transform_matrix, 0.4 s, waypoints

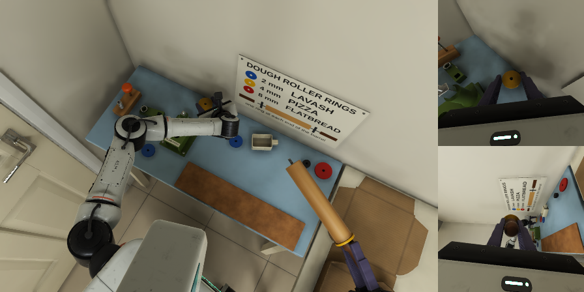R 446 -256 233, 52 84 13, -5 19 -98, 33. L 615 392 40, 33 67 -67, 90 -44 1, 54. Base. Camera 189 -10 1130, 28 22 -94, 62 -78 0
right matrix: 0.850 -0.055 0.524 0.446 -0.506 0.190 0.841 -0.256 -0.145 -0.980 0.134 0.233; gripper: 0.033
left matrix: 0.284 0.900 0.330 0.615 0.606 -0.436 0.665 0.392 0.743 0.011 -0.670 0.040; gripper: 0.054
base: 0.000 0.000 0.000

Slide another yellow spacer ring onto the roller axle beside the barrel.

right matrix: 0.868 -0.062 0.493 0.446 -0.472 0.209 0.856 -0.257 -0.156 -0.976 0.152 0.233; gripper: 0.000
left matrix: 0.259 0.903 0.342 0.592 0.759 -0.409 0.506 0.336 0.597 0.129 -0.792 0.103; gripper: 0.044
